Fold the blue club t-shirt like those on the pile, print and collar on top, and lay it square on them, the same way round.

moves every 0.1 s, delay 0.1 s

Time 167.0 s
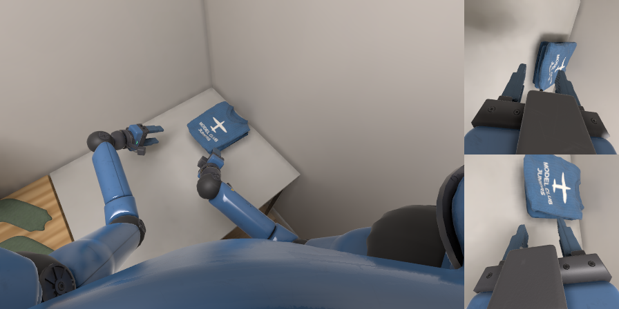C561 R482681350492563577560442554054e549652255 L423681375552564557551424540054e429646271

R542496515493498508500 L492491487497500503500
R540497514493498507500 L492491488497501504500
R537498513494497506500 L492491488497501504500
R535498512494497506500 L492490487497500504500
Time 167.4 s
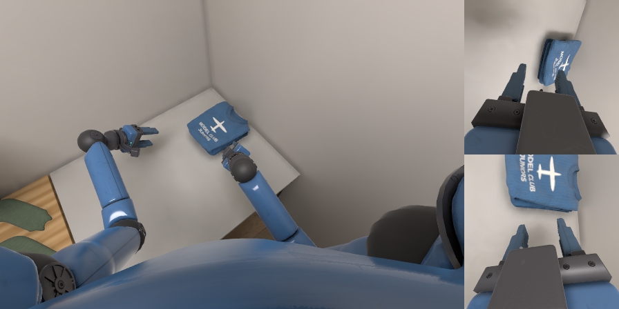C561 R500679356481571568564456563054e554653250 L419676369548569553555428543054e429647269

R533497511494498506500 L492490487497500504500
R531497511495499506500 L492490487497500503500
R529498510495498505500 L492491488497500503500
R527498509495498504500 L493491489497500504500
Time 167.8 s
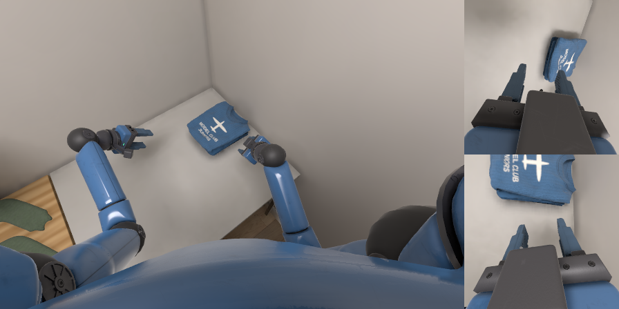C561 R515678361472574561565468569054e553653250 L415672363544574550559434546054e429647267

R525498508496499504500 L493492489497500504500
R523498508496499504500 L494492490498500503500
R520499507496499503500 L494492491498500503500
R518498506497499503500 L494493491498500503500
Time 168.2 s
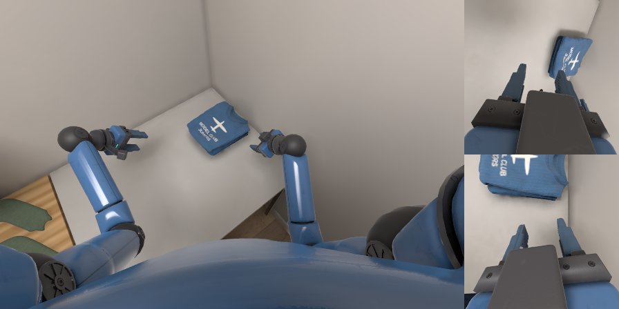C561 R527677365465576555565477573054e552653255 L412668358540578547562439549054e429647266

R516499505497499503500 L495494492498501502500
R513499505497499502500 L496495494498501501500
R508499503 L498497497499500501500
hold
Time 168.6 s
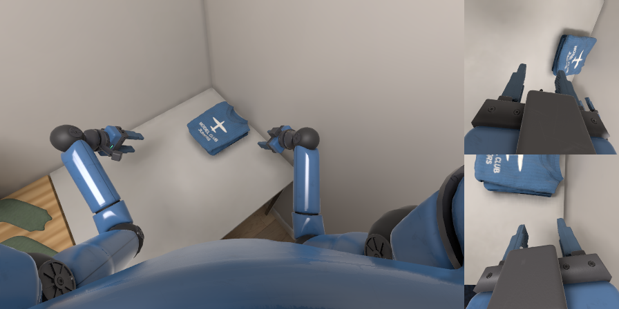C561 R534677368461577551564483575054e552652260 L410666355538581545565442550054e428647266

L500500499
hold
hold
hold
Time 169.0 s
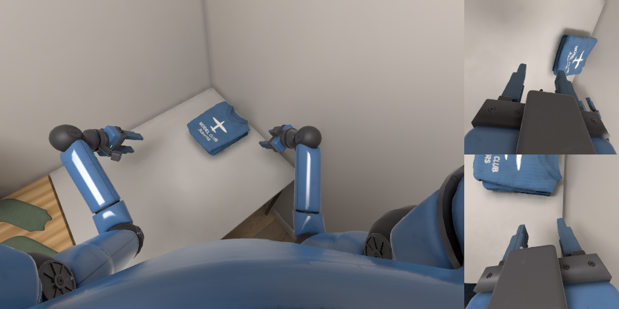C561 R534677368461577551564483575054e553652261 L410666355537581545565443550054e428647266

hold
hold
hold
hold
